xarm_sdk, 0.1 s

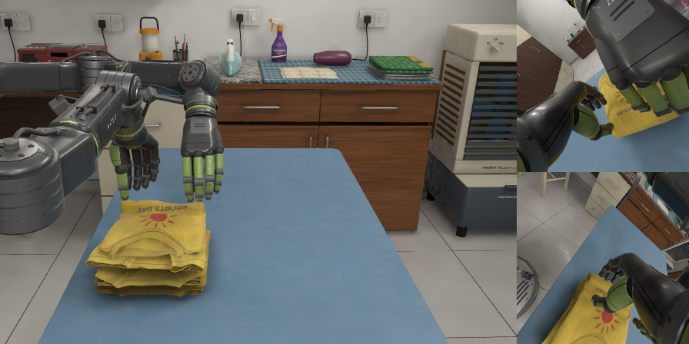R 400 143 116, -1 -9 -100, 2 100 -9, 40, tips 15 19 124, 21 74 125, 4 75 125, -13 75 121, -28 77 109. L 524 140 112, 0 -11 -99, -4 99 -11, 40, tips 15 -20 125, 21 -74 125, 4 -74 125, -12 -75 122, -28 -76 110. Base. Camera 596 -773 517, 5 93 -37, 100 -5 2
right.set_servo_cartesian([399.6, 142.6, 115.8, -174.7, -0.7, 178.8])
right.set_gripper_position(354)
right.move_thumb(15.2, 19.3, 124.1)
right.move_index(20.7, 74.0, 125.1)
right.move_middle(4.0, 74.6, 125.4)
right.move_ring(-12.6, 74.9, 121.4)
right.move_little(-27.7, 77.1, 109.3)
left.set_servo_cartesian([523.6, 140.1, 112.2, -173.9, -0.1, -177.7])
left.set_gripper_position(351)
left.move_thumb(14.8, -19.6, 124.5)
left.move_index(21.2, -74.2, 125.0)
left.move_middle(3.7, -74.3, 125.2)
left.move_ring(-12.4, -75.0, 121.8)
left.move_little(-27.7, -76.3, 109.6)
base.move(0.0, 0.0, 0.0)

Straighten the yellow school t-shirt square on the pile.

right.set_servo_cartesian([399.7, 122.7, 116.6, -176.6, -0.8, 178.8])
right.set_gripper_position(355)
right.move_thumb(14.5, 19.2, 123.8)
right.move_index(20.5, 73.6, 125.2)
right.move_middle(4.1, 73.8, 125.3)
right.move_ring(-12.6, 75.0, 121.4)
right.move_little(-27.8, 77.2, 109.3)
left.set_servo_cartesian([524.4, 118.9, 112.9, -175.9, 0.0, -177.7])
left.move_thumb(14.9, -19.6, 124.5)
left.move_index(21.1, -74.2, 124.9)
left.move_middle(3.8, -74.4, 125.1)
left.move_ring(-12.3, -74.4, 121.8)
left.move_little(-27.6, -76.5, 109.6)
base.move(0.1, 0.2, 0.0)
